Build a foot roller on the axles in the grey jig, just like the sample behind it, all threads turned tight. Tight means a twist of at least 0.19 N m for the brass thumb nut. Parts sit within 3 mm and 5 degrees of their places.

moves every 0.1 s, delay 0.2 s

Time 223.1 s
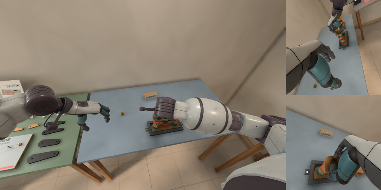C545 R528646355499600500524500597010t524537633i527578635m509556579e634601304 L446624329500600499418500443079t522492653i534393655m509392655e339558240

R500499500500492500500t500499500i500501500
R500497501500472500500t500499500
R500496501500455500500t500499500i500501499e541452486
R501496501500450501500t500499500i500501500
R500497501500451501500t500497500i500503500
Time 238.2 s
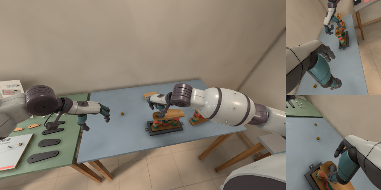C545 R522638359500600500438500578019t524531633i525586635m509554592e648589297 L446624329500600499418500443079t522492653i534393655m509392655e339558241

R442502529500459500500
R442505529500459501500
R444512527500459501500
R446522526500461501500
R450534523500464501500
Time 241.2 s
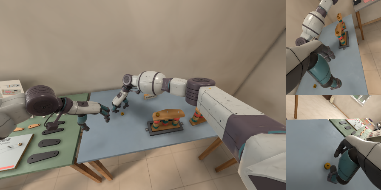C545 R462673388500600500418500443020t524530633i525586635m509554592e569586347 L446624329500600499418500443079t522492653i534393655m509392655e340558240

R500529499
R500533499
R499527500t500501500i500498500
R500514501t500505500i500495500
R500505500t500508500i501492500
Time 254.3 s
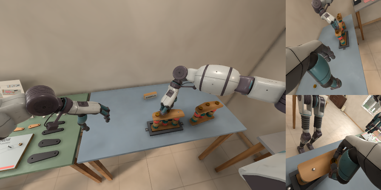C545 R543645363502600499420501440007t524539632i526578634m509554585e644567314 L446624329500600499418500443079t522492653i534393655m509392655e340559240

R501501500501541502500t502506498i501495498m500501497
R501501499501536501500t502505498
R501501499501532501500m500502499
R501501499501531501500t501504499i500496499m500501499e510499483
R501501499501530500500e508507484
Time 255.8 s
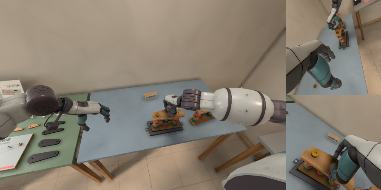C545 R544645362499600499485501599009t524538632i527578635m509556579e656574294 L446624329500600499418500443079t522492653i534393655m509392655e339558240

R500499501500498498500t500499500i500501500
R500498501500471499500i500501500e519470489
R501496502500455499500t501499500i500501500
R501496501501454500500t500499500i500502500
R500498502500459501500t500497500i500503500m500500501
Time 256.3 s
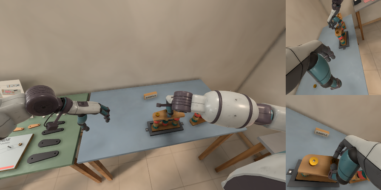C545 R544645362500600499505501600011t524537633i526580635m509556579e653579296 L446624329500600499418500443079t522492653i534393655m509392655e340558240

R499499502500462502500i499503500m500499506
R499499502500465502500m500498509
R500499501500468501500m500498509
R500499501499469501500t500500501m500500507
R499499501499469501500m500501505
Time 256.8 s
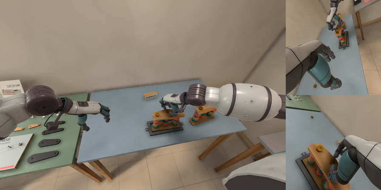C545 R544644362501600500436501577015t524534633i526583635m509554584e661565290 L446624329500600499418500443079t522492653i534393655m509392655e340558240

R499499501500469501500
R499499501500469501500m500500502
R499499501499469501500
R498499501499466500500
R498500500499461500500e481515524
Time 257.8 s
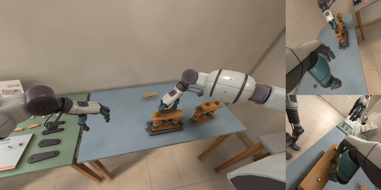C545 R543644362500600500409500458015t524534633i526583635m509554593e648573306 L446624329500600499418500443079t522492653i534393655m509392655e339558240

R498502499499441498500t500504500i500496501
R499503498500442498500e460506532
R500502499500460498500t500501500i500499500
R500501499t500502498i500498498m500500499e488495511
R500502500500515498500t500507496i501493496m500500497e506494498
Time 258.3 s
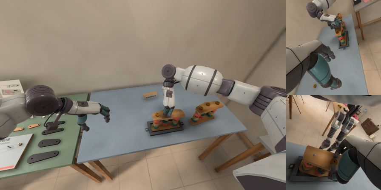C545 R543645361498600500493500400011t524536633i526580636m509554593e628580324 L446624329500600499418500443079t522492653i534393655m509392655e340558240

R501501501500542499500t501513494i502488494m500499496
R502501501500556500500t502514495i502488495m500500496
R502500501500559500500i502488495m500500496e541490465
R502500501500560501500i502489496m500500496
R502500501500559502500t503512496m500500496
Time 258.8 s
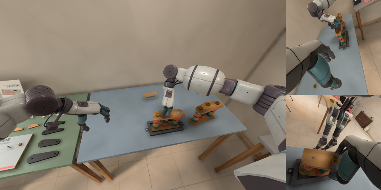C545 R543645362501600500459501409008t523538632i526578634m509553589e634578320 L446624329500600499418500443079t522492653i534393655m509392655e340558240

R502500500500554502500t502510496i501491496m500500496
R502500500501548502500t502509497i501492497m500500496e532477467
R502500500501544501500t502508498i501494498m500500496
R501500499501539501500t502506498m500501497
R501500499501534502500i501495498
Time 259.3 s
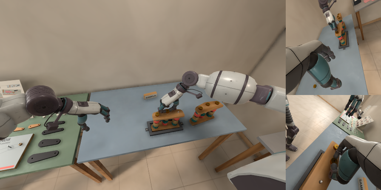C545 R543645363501600499401501486007t523538632i526578634m509554582e652569302 L446624329500600499418500443079t522492653i534393655m509392655e339559240

R501501499501531501500t502505498i501496498m500502499
R501501499501531501500t502504499i501497499m500501499e508498486
R500501499501531500500i500497499e506506487
R500501498501532500500i500496499e504513488
R500500499501532500500t502505498
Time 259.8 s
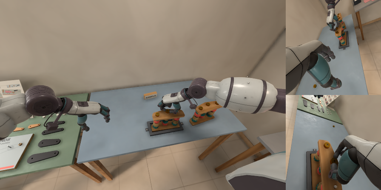C545 R544645363501600498412501548009t524538632i527578634m509556579e660563292 L446624329500600499418500443079t522492653i534393655m509392655e340558240

R500501499501534500500t502506498i501494498
R501500500501538500500
R500500499501541500500
R500500499501545499500
R500501499501550499500
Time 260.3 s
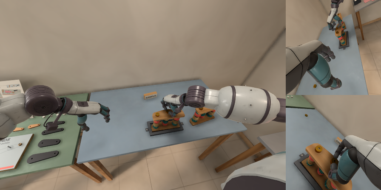C545 R545645362499600498456501590009t524538632i526578634m509556579e659570290 L446623329500600499418500443079t522492653i534393655m509392655e340558240

R500500499501541498500
R500500500501521498500
Ri500496499
hold
hold
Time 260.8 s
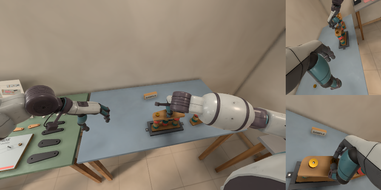C545 R545645361499600500523501597009t524538632i526578634m509556579e649589296 L446624329500600499418500443079t522492653i534393655m509392655e340558240

R500500501t500503499i500498499
R500499501500497500500t499500500i500499500
R500498501500479500500t500499500i500501500
R500497501500459500500
R501496501500453500500t501499499i500501499
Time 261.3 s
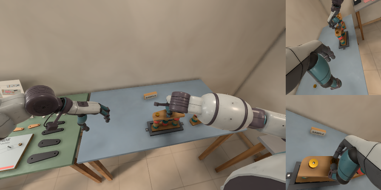C545 R545645361499600500522500597010t524537633i526578635m509556579e648589296 L446624329500600499418500443079t522492653i534393655m509392655e340558240

R501497501500455501500i500501500
R500498502499458502500t500498500i500503500m500500501
R499498502499463502500m500499503
R499499501500467502500i500502500
R499500501500468502500t500499500m500499507
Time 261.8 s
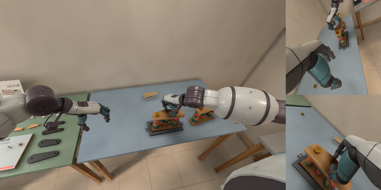C545 R544644362501600499448501586013t524535632i526580635m509556579e660570289 L446623329500600499418500443079t522492653i534393655m509392655e339558240

R500499501500469501500m500500507
R499499501499469501500m500500508
R498499501499468501500t500500501m500500506e492504512
R498500501499468501500m499500504
R498500501499466500500m499500503
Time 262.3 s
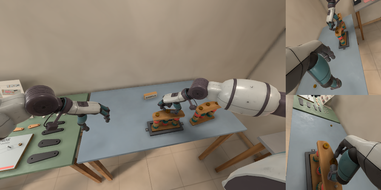C545 R544644362501600500409501542015t524534632i526582635m509554588e660567291 L446623329500600499418500443079t522492653i534393655m509392655e339558240

R498501500499461500500i500501500
R498499500500456500500m500500501
R498500499499450500500
R498500499499444499500e460521540
R497500499499441499500
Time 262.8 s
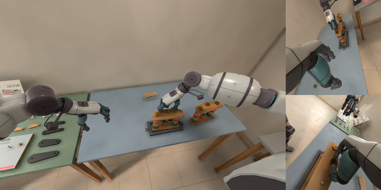C545 R543644363500600501403500476015t524534633i526583635m508554593e652575301 L446624329500600499418500443079t522492653i534393655m509392655e339558240

R497500499500441498500t500501500i500499500
R498503498500441498500t500504500i500496500e456511537
R499503498500442498500
R500502499499460498500t500500499i500499500e474500522
R499502499499485497500t500504498i500496498m500500498
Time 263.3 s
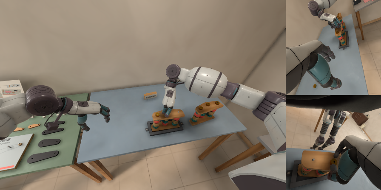C545 R543645362498600501473500404013t524535633i526582635m508554593e631583319 L446624329500600499418500443079t522492653i534393655m509392655e340558240

R500502500500516498500t501511495i502491495m500499496e507495497
R500501501500542499500t502517493i503486493
R502500501500556500500t501515494i502488495m500500496
R502500501500559501500i502487495m500500496e542490465
R502500501500559501500t502513495i502488495m501500496
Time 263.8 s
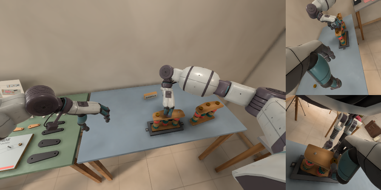C545 R543646362501600500479500402008t524538632i527578633m508554590e629582322 L446624329500600499418500443079t522492653i534393655m509392655e340558240

R502500501500559501500i502489496m501500496
R502500500501555501500t502511496i501490496m500500496
R502500500501550501500t502509497i501492497m500500496e534474466
R502500500501545502500t502508497i501493497m500500496
R501500500501539502500t502507498i501494498m500501497
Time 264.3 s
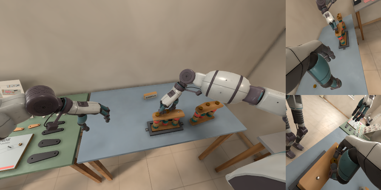C545 R543646363502600499405502470007t524538632i527578634m509554583e649575303 L446624329500600499418500443079t522492653i534393655m509392655e340558240

R501500499501534501500t501506498
R501500499501532501500t501505498i501495498m500502499
R500501499501532501500e509499485
R500501499501532501500i501496498
R501500499501532500500t501505498e503508490
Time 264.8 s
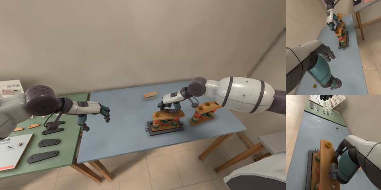C545 R544645363501600498408501539008t524538633i526579634m509555579e659566293 L446624329500600499418500443079t522492653i534393655m509392655e340558240

R500500499501532500500t501506498i500495498
R500500499501535500500i500494498
R500500499501539500500t501508498i501493498
R500500499501541499500
R500500499501546499500
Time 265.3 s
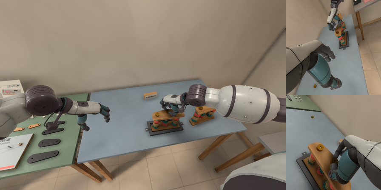C545 R544646362500600498446501584009t524538632i526579634m509556579e660571289 L446624329500600499418500443079t522492653i534393655m509392655e340558240

R500501500501550499500t501506498i501494498
R500500500501538499500t500503499i500497499
R500499500501517498500t500500499i500501500
R500498501501489498500t500499500e507487500
R500497502500464499500i500501500
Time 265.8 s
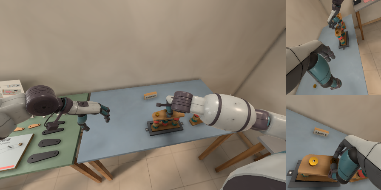C545 R545645362498600499521501598009t524538633i526579635m509556579e649591294 L446624329500600499418500443079t522492653i534393655m509392655e340558240

R501496502500453500500t501500500i500501500
R501496501500454501500t500498500i499502500
R500498501500458501500i500502500
R499498502500462501500t500498500i500502500m500499506
R499499502500465502500t500498500m500498509
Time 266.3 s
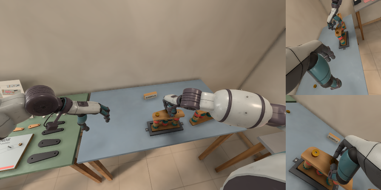C545 R544644362501600499466501594012t524536633i526580635m509556579e658576290 L446623329500600499418500443079t522492653i534393655m509392655e339558240

R500499501499468502500m500498509
R500499501500469501500m500500507
R500499501500469501500i499501500m500500505
R499500501499468501500
R498499502499468501500m500500502
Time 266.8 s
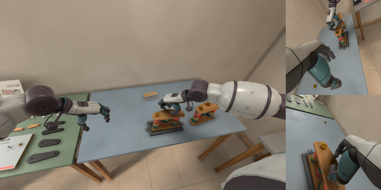C545 R544644362501600500417501555014t524534633i526582635m509554589e660567289 L446624329500600499418500443079t522492653i534393655m509392655e340558240

R498500501499467501500
R499499500499462500500e482516521
R498499500499457500500
R497499500500452500500
R498501499499447499500
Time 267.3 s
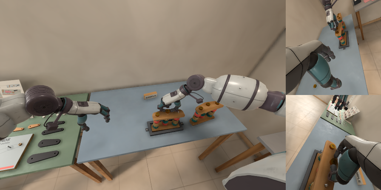C545 R544644362500600500400500497015t524533633i526583635m509554592e655573296 L446624329500600499418500443079t522492653i534393655m509392655e340558240

R498500499499442498500e457520542
R498501499499441498500
R498502499500441498500t500503500i500497500
R499502498500441498500t500504500i500495500e459506533
R499502498499453498500
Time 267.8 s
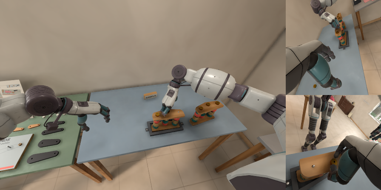C545 R543644362499600500447500415015t524533633i526583635m509554592e636583314 L446624329500600499418500443079t522492653i534393655m509392655e340558240

R500502499499477498500t500503500i500497500e484496514
R500502500500507498500t500502499i500497499m500500499e503489503
R500501501500535499500t501508497i502492496m500500497
R501502501500552500500t502513494i503487493m500499496e533492476
R502501501500559501500t502511496i502489495m500500496
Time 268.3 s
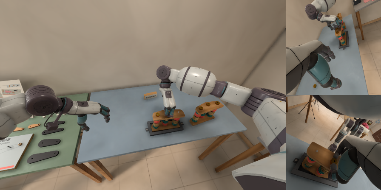C545 R543645362500600500501500400009t524537633i526579635m509554592e626583324 L446624329500600499418500443079t522492653i534393655m509392655e340558240

R503500501500560501500m500500496
R503500501500559501500t502510497i501490496m500500496
R503501501500556501500t502509497i502491497m500500496e541477461
R503501500501551502500t501507498i501492497m500500496
R502501500501547502500t502505499i501494498m500500496
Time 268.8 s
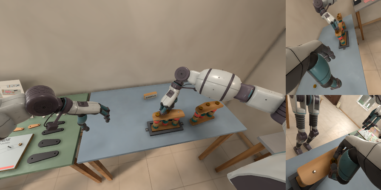C545 R543646362502600499415501447008t524538632i526578634m509554586e645578308 L446624329500600499418500443079t522492653i534393655m509392655e339558240

R502501499501541502500t501504499i500495498m500500496
R502501499501535501500m500501497
R501501499501532501500t501503499i500496498
R501501499501532501500i500496499m500502499e510499483
R501501499501532501500m500501499e507508484
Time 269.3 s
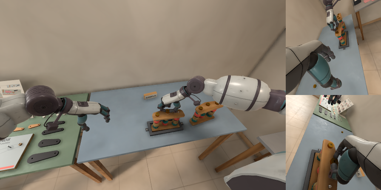C545 R544646363501600499403501525008t524538632i526578635m509554580e658567295 L446624329500600499418500443079t522492653i534393655m509392655e340558240

R501501498501533500500
R501501499501533500500
R500501499501535500500t502502500
R500501499501538500500
R501501499501541500500i500497499
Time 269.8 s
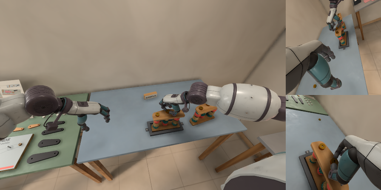C545 R544645362500600498434501575009t524538632i526578635m509556579e660569288 L446623329500600499418500443079t522492653i534393655m509392655e339558240

R500501499501545499500
R500501499501550499500
R500500498501541499500
R499500499501522498500
hold
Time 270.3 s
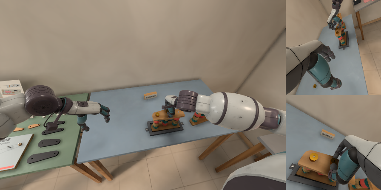C545 R545645362498600499506501600010t525537632i526578635m509556579e652587292 L446623329500600499418500443079t522492653i534393655m509392655e339558240

R500501500
hold
Rt500501500i500499500
R499500500t499500500i500499500
R500499501500488500500t500499500i500501500
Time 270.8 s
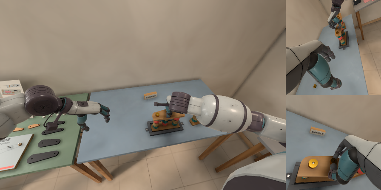C545 R545645362499600500525500597010t525537632i526578635m509556579e647594294 L446623329500600499418500443079t522492653i534393655m509392655e339558240

R500497502500467500500
R500496501500454500500t501499500i500501500
R501496501500454501500t500498500i500502500
R501498501500457501500t500497500i500503500
R500499501499460501500t500498500i500503500m500499502
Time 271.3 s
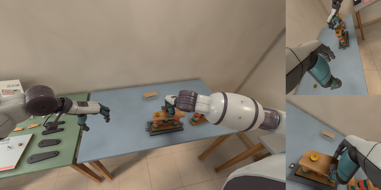C545 R544644362501600500485500599012t525536633i526579635m509556579e655582290 L446623329500600499418500443079t522492653i534393655m509392655e340558240

R499499502499464502500m500499507
R499498502500467502500m500498509
R500499501500469502500m500499509
R500499501499469501500m500500507e496497508
R499500501499468501500m499501505
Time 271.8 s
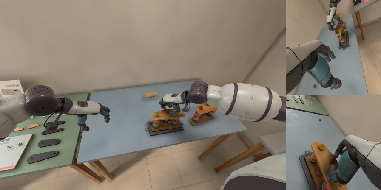C545 R544644362501600500424501565015t525533633i526582635m509554585e661569288 L446624329500600499418500443079t522492653i534393655m509392655e340558240

R498500501500468501500t500500501
R498501500499467500500
R499500500499462500500m500500501
R498499500499457500500
R498500500499453500500e470522532
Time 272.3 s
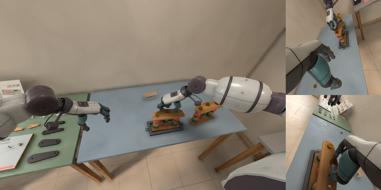C545 R544644363500600500401500513015t524533633i526583635m508555592e657572294 L446624329500600499418500443079t522492653i534393655m509392655e340559240

R498500500499447499500
R498500499500442499500
R497501499500441499500
R498502498499441498500t500503500i500497500e455511539
R499503498500441497500t500502499i500498499
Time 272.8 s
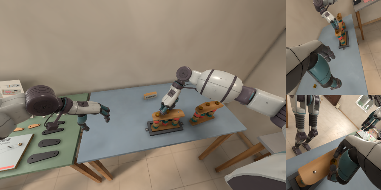C545 R543644362499600501429500430015t524533634i526583635m508554593e641583310 L446624329500600499418500443079t522492653i534393655m509392655e339558240

R500502499500452497500t500507497i501494497m500500498
R500501499499474498500t500501500i500498500m501500500e483496515
R500501500499503498500t500501500i500498500
R500501501500532499500t500507498i501493498m500500498e517495489
R501502501500551500500t501514494i502486493m500499496
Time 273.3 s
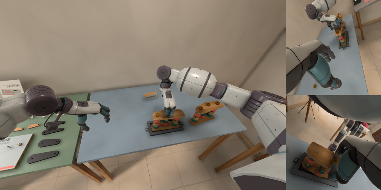C545 R543646361499600500508500400010t525536632i526579634m508554592e625586324 L446624329500600499418500443079t522492653i534393655m509392655e340558240

R502500502500558500500i502488494
R502500501500560501500i502488495m500500496e544487463
R502500501500560501500t502511496i502489496m500500496
R503500501501557501500t502510497i502490497m500500496
R503500500501551501500t502508497i502492497m500500496
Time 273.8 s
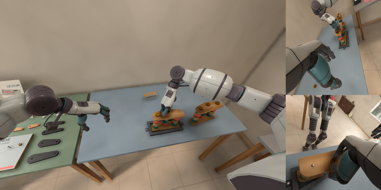C545 R543646362502600499430501428008t524538632i526578634m509554588e639582312 L446624329500600499418500443079t522492653i534393655m509392655e339558240

R502501500501546502500t502506498i501493497m500500496
R502501500501541502500t501504499i500495498m500500496
R502500499501536501500t501503499i500496498m500500497
R501500499501533501500i500497499m500501498
R501500499501532501500t501503499m500501498
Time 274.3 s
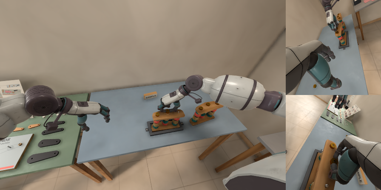C545 R544646363501600498402501518008t524537633i526578635m509554581e657570293 L446624329501600499418500443079t522492653i534393655m509392655e339558240

R501501499501532501500t501503499m500502499e506502486
R501501499501532500500
R501501498501532500500
R501501499501534500500
R501500499501538499500
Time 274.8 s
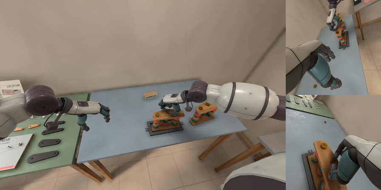C545 R544646363500600498424501566010t524537632i526578635m509556579e660570289 L446624329500600499418500443079t522492653i534393655m509392655e340558240

R501500499501541499500
R500501499501544499500
R500500499501549499500t502503500
R500500498501543498500t501502500i500498500
R500499499501524498500t500501500i500499500
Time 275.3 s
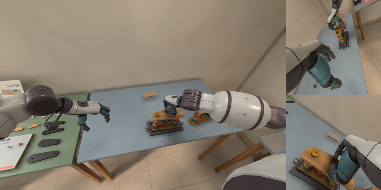C545 R545646362499600498485501599010t524537632i526578635m509556579e655583289 L446624329500600499418500443079t522492653i534393655m509392655e340558240

R500498501501497498500t500499500i500501500
R500497501500470498500
R500496501500455499500t500499499i500501499
R501496501500454501500t500499499i500501499
R500498501500457501500t500498500i500503500
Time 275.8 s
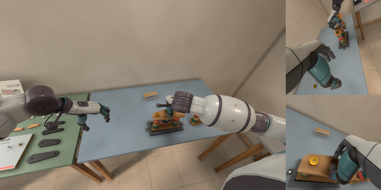C545 R545645362500600499505501600012t524536633i526579635m509556579e651590291 L446624329500600499418500443079t522492653i534393655m509392655e340558240

R499498502500460502500
R499499502500464502500m500499502
R500499502500467502500i499501500m500499507
R500499501500468501500i499501500m500498509
R500499501500468501500m500499509
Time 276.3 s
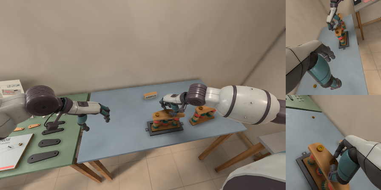C545 R544644362501600500434501575015t524534633i526582635m509556579e660572287 L446624329500600499418500443079t522492653i534393655m509392655e340558240

R499499501499467501500m500500507
R498500500499467501500
R498500500499466500500
R498500500499462500500m500500501e482517522
R498500500499457500500
